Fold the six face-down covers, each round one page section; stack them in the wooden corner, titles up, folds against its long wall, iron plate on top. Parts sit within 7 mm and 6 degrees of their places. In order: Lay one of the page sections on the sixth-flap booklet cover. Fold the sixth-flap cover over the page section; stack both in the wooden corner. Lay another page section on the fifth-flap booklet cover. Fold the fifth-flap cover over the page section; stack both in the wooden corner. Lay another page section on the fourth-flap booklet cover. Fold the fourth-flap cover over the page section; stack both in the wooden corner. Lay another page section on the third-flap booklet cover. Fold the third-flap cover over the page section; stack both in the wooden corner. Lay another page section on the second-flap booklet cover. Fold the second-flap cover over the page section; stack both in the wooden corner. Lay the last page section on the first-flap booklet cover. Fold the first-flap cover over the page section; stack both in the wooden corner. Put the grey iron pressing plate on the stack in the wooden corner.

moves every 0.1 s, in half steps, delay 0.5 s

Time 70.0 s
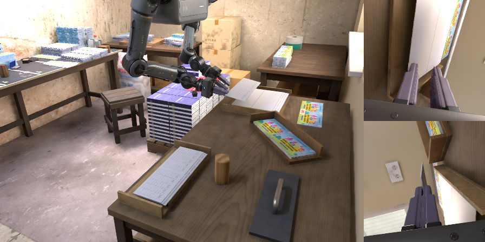C525 R557624594587516454486599508001e445581583 L564629632575552460545414475023e514556724

B499506500
hold
hold
hold
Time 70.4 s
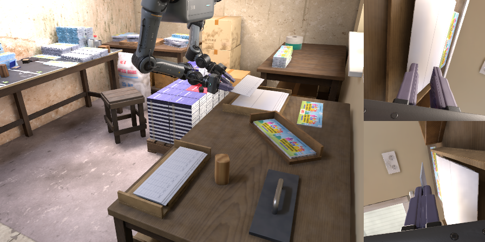C525 R565624607587516454486599508001e453581596 L572629646575552460545414475023e522556737

hold
R500516500502500504500
R499534498503500507500
R501546497506500508500
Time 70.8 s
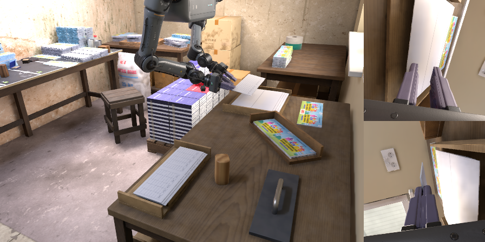C525 R567624610587516454486599508001e455581599 L574629649575552460545414475023e524556741

R501552497506500508500
R502546499504500509500
R502534499503500507512
R500518500
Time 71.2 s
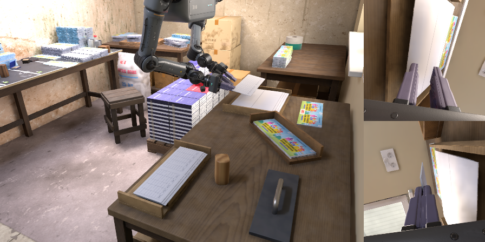C525 R566626610587517454485599508001e455581599 L573629649575552460545414475023e524556740

hold
hold
R500500500
hold
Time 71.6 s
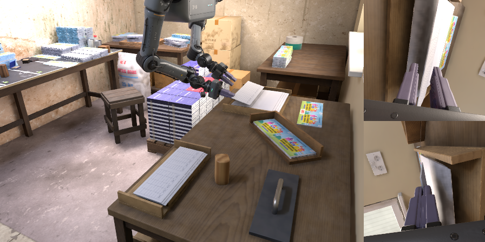C525 R567636609586524454478597511001e458582601 L573629649575552460545414475023e524556740

hold
hold
R500500500502500504500
R500504500509500516500
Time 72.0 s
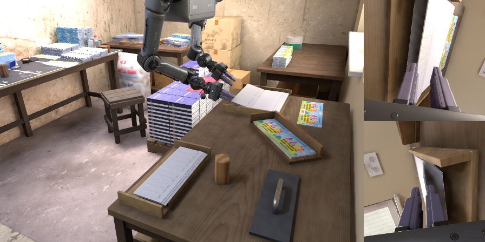C525 R567638609585526455477597512013e458582601 L573629649575552460545414475023e524556740

R500510500514500527500 L502502499
R500512500517500532500 L505516496498500496500
R498510501518500531500 L512532492495500494500
R485504507511500519500 L519552489494500492500
R472498510503498507487 L524564485493500490500
R462486498501492502500 L529554482494500492500
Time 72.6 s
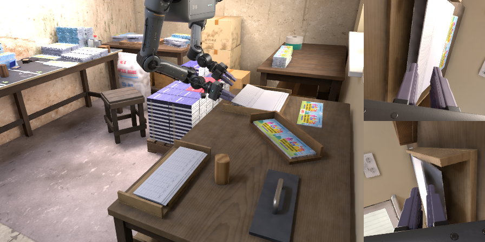C525 R567639609585529455474596514013e457582600 L573629649575552460545414475023e524556740

R457474478501484502500 L535536480496500495500
R461466458502476504500 L534520478
R472460447501470502500 L526510484
R491462445499466498500 L514504492
